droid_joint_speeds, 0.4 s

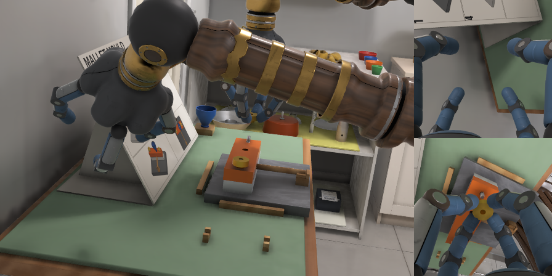R joints 39 45 -90 95 44 -94 -121, 621 -95 145, 0 -2 -100, -100 8 0, 25, tips 0 -22 179, 22 0 179, 1 22 178, -22 1 179. L joints 26 8 -6 97 42 -77 13, 731 285 191, 59 -47 -65, -76 -60 -25, 99, tips 0 59 179, 59 0 179, 0 -59 179, -59 0 179. Torso joints 578. Camera 249 994 470, 38 -87 -32, -90 -42 8

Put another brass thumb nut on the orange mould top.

[-0.02, -0.01, -0.03, -0.08, -0.01, 0.07, -0.10, 0.95, 0.000, 0.001, -0.003, 0.000, 0.000, 0.000, 0.000, 0.000, 0.000, -0.002, -0.002, 0.000, 0.00, 0.00, 0.00, 0.00, 0.00, 0.00, 0.00, 0.49, 0.000, 0.000, 0.000, 0.000, 0.000, 0.000, 0.000, 0.000, 0.000, 0.000, 0.000, 0.000, 0.000]
